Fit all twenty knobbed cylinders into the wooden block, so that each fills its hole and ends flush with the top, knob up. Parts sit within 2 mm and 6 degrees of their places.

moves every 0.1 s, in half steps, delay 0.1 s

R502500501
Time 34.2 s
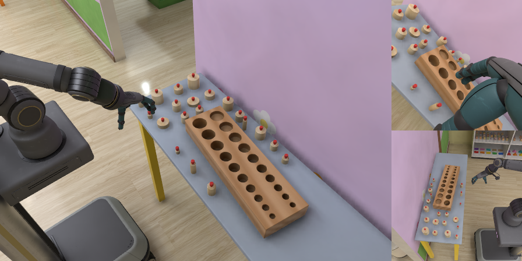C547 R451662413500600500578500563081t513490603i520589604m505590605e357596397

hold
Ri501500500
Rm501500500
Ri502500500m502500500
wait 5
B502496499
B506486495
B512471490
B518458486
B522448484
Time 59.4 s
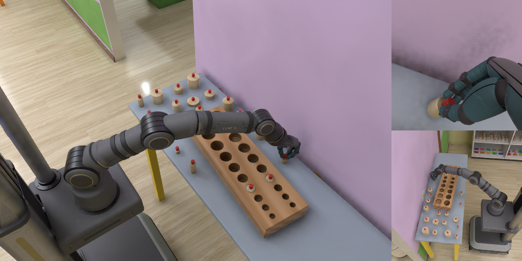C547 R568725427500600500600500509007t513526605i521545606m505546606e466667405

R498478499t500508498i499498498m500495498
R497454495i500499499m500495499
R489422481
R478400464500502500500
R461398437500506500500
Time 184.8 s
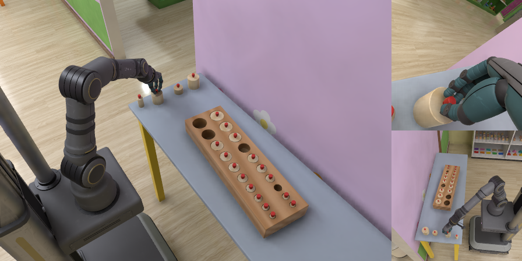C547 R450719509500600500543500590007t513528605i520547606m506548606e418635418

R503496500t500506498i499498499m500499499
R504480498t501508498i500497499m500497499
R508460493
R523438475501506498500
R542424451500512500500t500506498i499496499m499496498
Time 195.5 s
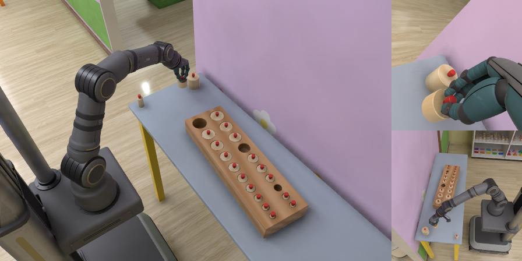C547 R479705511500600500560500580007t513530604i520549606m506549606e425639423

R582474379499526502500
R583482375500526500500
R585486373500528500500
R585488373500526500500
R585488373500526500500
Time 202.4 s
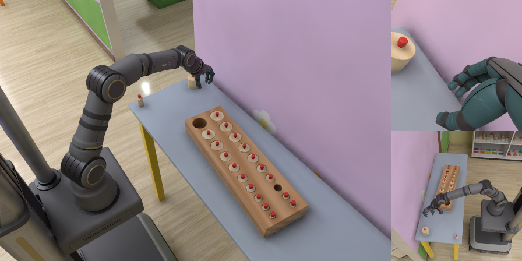C547 R496710512500600500568500574032t512517604i521562606m505562605e431646432

R445506622502478501500
R453512603502482501500
R463516578500486500500
R478512546
hold
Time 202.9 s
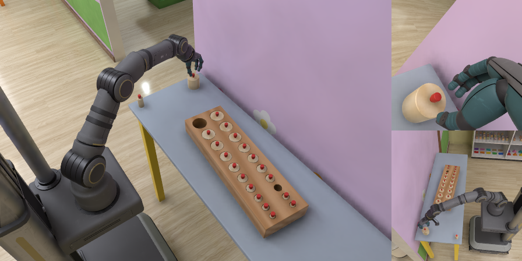C547 R487712532500600499559501581032t512517604i521562606m505562605e433657443

R497502507
hold
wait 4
R503498497
hold
R503498497
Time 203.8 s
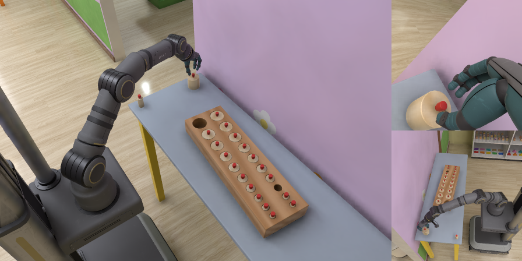C547 R487713533500600500558501581032t512517604i521562606m505562605e433657443

hold
hold
R501510498t500506500i499494500m500495500
R501522498
R501530498i500494500m500495500
R501528498503500500500t500504500i500494500m500495500
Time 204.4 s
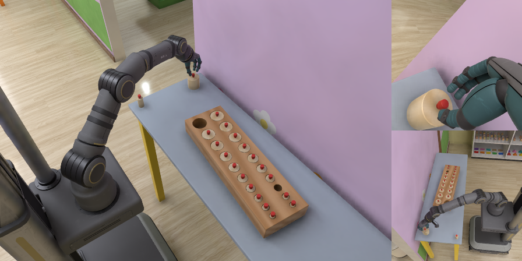C547 R487715533500600500558501581022t512522604i520556606m505557605e433658444

R501518498t500504500i500494500m500495500
R501510498t500504500i500494500m500495500
Rt500504500i500494500m500495500
Rt500504500i500493500m500495500
Rt500504500i500493500m500495500
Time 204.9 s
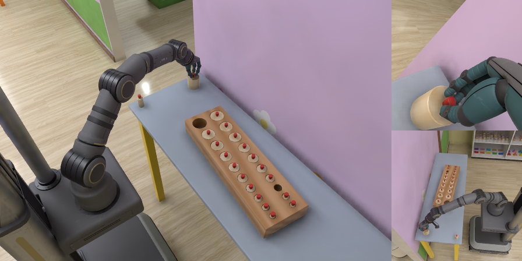C547 R487718533500600501558500581009t513527605i520548606m505549605e433658444

Rt500500499i500498499m500495500
Rt500502499i499496498m500499499
Rt501507498i499494497m500498498
Rt501509498i499497499
Rt502507499i500500499
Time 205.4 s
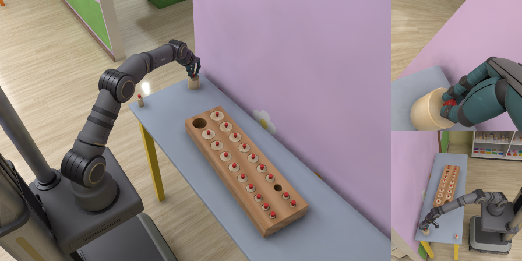C547 R487718533500600501558500581005t512527604i520542605m505547605e433658444

R501494498t502506499i500501500
R502478494
R503460487
R506438458500504500500
R508428427500506500500
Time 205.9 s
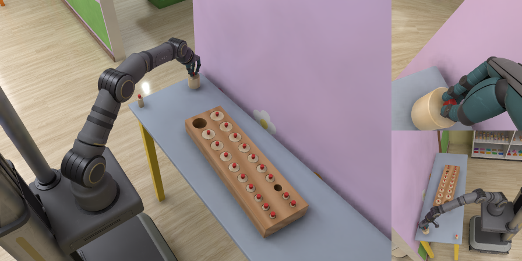C547 R488713531500600501559500581005t512527605i520543606m505547605e433655442

R513430392498510499500t502507498
R513440369498512499500
R515454358499514502500t502508498i500500499
R514464352499514502500t502507498
R517470349499514502500
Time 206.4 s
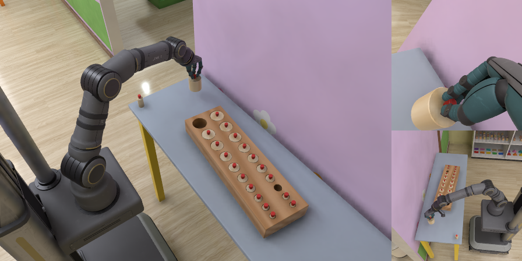C547 R490702507500600501565499576005t512528605i520543606m505548605e427640425

R515472348499514502500
R516474346499514502500
R515476348499514502500
R515482350499514502500
R515492358497512500500
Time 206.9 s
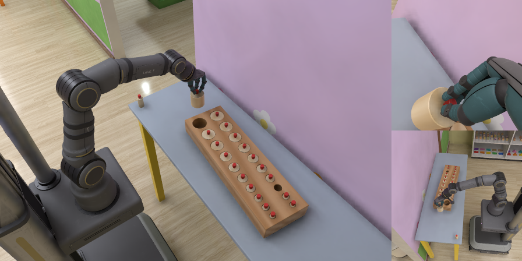C547 R492697478500600501572500570005t512528605i520543606m505548605e418633407

R515508383497510500500
R509522415498508499500
R506522451
hold
hold
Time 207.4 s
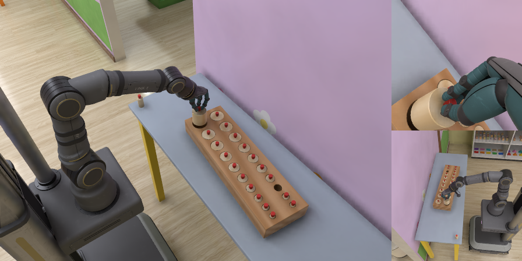C547 R494700461501600500575500566005t512528604i520543606m505548605e413631400

R503500497
hold
hold
R503502503500500503500
R502506504499500504500
R502512504
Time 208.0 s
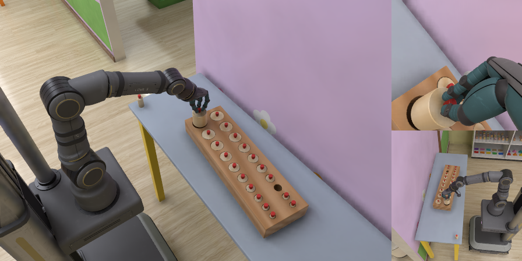C547 R494700461500600500575500566005t512528604i520543606m505548605e413631401

R500518503
R502528501
R502538501
R503544500
R501546498
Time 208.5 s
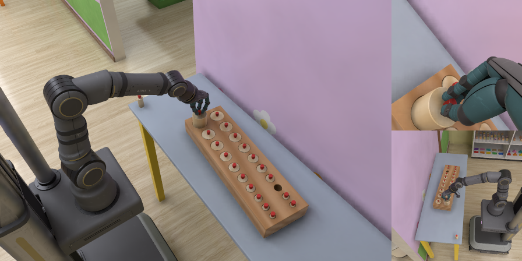C547 R494705462499600499575501566005t512528604i520543606m505548605e415632403

R501548498
R500546500
R500538500
R500526500
R501514498
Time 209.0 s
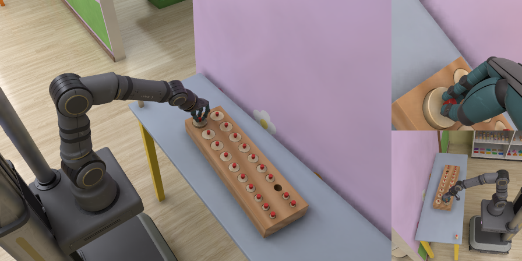C547 R494714462499600499575501566005t512528604i520543606m505548605e418632405

hold
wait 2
Rt501505499i500501500m500499500
R502502501t500502500i500500501
Rt500499500m500501500
Rt500499500i500501501
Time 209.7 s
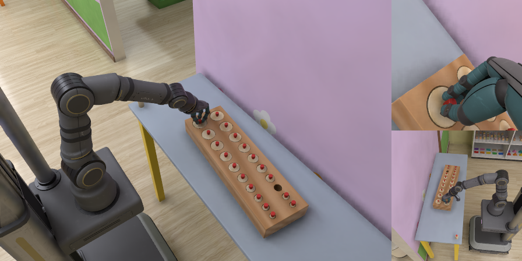C547 R494715461499600499575501566006t512527605i520544606m505548605e418632405

Rt500498500i500502501m500502500
R501498498t500498500i499503501m500503500
R501488498t500495500i499506500m500506500
R497476500t501490499i499515499m500511500
R484470510502496501500i500512498m500510500
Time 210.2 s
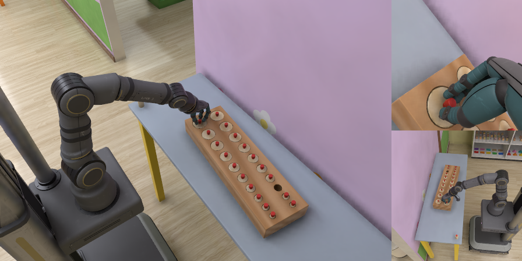C547 R494714461499600499575501566019t512521605i519551608m505555605e417632405

R463472524500490500500t500495500i500511498
R438482542500484500500t500499500
R415490557501478498500
R398496569501474498500t500501500
R390500573501472498500
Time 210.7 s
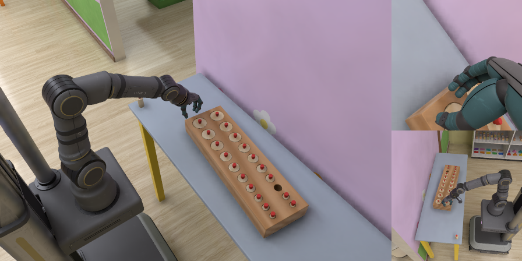C547 R482710470499600500568501573032t513516604i519562606m505561605e413631402

R386502575500472500500
R383504575500472500500
R383504575502472501500
R383504575502472501500
R384504576502472501500
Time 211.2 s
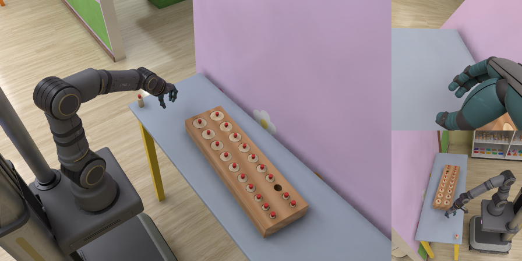C547 R459711485500600500553500585032t513517604i519562606m505561605e410631401

R384504576500470500500
R386506575500470500500
R391510571502472501500
R408514560502478501500
R430518546502482501500
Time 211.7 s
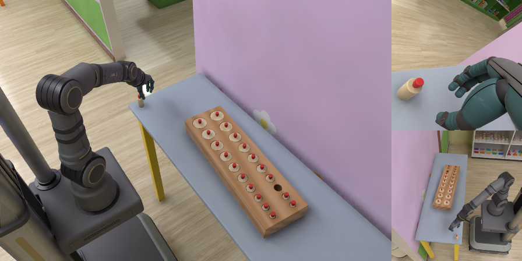C547 R438713499500600500536500593032t513517604i519562606m505561605e410632406

R457514527
hold
hold
hold
hold
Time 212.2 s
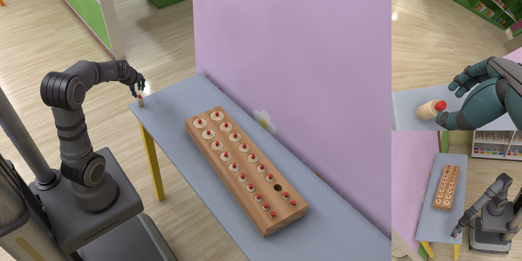C547 R432715503500600501531500595032t513517604i519562606m505561605e411632409

hold
R503512500t500505500i501494500m500495500
R504522501
R504530501t500505500i500494500
R503528500t500504500i500494500m500495500
R501522498t500504500i500494500
Rt500504500i500493499m500495500
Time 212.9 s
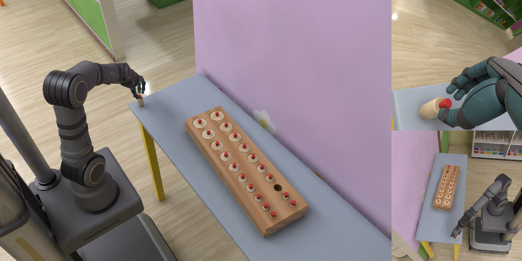C547 R433719503500600500531500595019t513523604i520553606m505555605e412633411

Rt500504500i500493499m500495500
Rt500504500i500494500m500495500
Rt500504500i500496500m500495500
Rt500505500i500495500m500495500
Rt500502499i499498499m500499499
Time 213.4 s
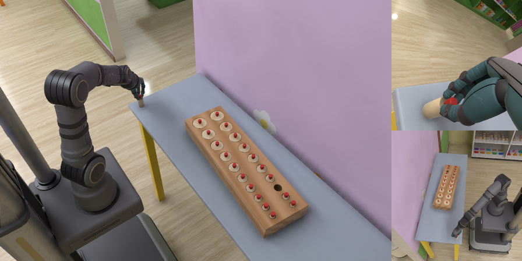C547 R433720503500600500531500595007t513527605i521545606m505548606e412633411

Rt500504499i499498499m500499499
R503496500t500505498
R503480500
R505458497t500504499
R517430485500504500500
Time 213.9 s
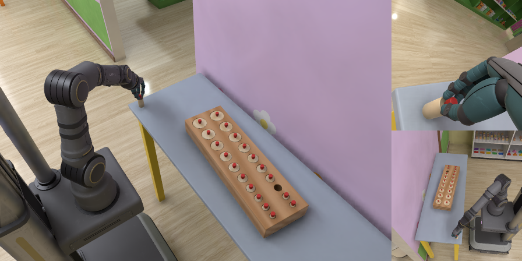C547 R433719503500600500531500595006t513528604i520545605m505549605e412632410

R532410470499510502500
R556408450499516502500
R577418431497522500500
R593440416498526499500
R601458407498528499500
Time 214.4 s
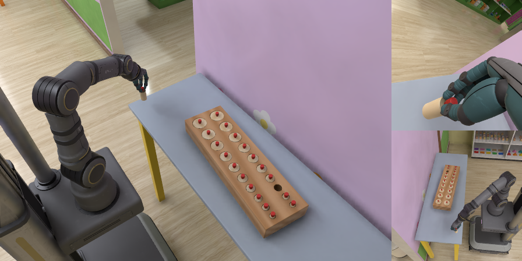C547 R441703495500600500540500592006t513528604i520545605m505549605e407631399

R608476402500530500500
R609486400500530500500
R609490400500532500500
R609492400498532499500e498502477
R609492400498532499500
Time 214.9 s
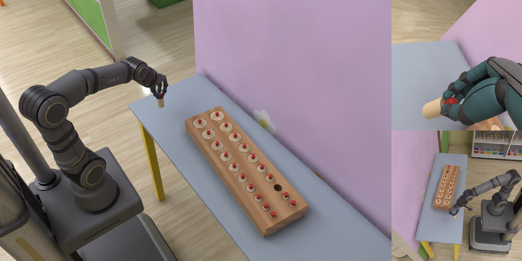C547 R462698476500600500557500582006t513528604i520545605m505549605e403631392

R610494399497532500500
R612494400499532502500
R612494400500532500500
R610494402500530500500
R609494400498530499500
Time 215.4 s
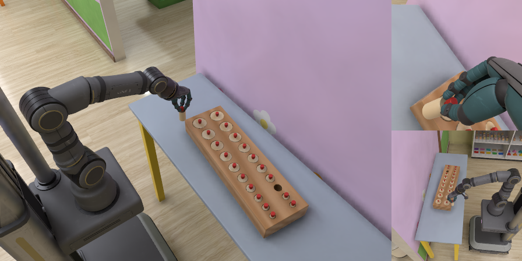C547 R483697456499600500574501568006t513528604i520545605m505549605e405631392

R610494399498532499500
R609494400498532499500
R612494400498532499500
R610492402498532499500
R610492402500532500500t501503499m500498499
